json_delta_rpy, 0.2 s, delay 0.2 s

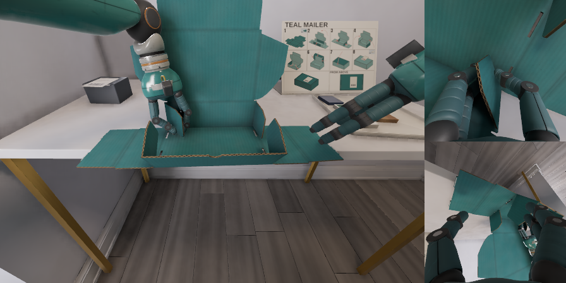R 466 -229 95, 36 45 -82, -65 75 13, 100, tips 0 -58 146, 12 60 147, -12 60 147. L 582 98 20, -6 -16 -98, -38 92 -13, 0, tips 0 5 144, 12 -14 148, -12 -5 146. Base. Head 0 34. Camera 192 0 242, 83 0 -56, 0 -100 0

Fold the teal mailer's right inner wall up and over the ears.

{"right": {"position": {"x": -11.5, "y": -22.2, "z": -22.6}, "rotation": {"roll": 0.4, "pitch": -2.8, "yaw": 6.4}, "grip": 0.74, "thumb": {"thumb_x": 0.0, "thumb_y": -0.7, "thumb_z": -0.1}, "index": {"index_x": 0.0, "index_y": -3.8, "index_z": -0.2}, "middle": {"middle_x": 0.0, "middle_y": -3.8, "middle_z": -0.2}}}
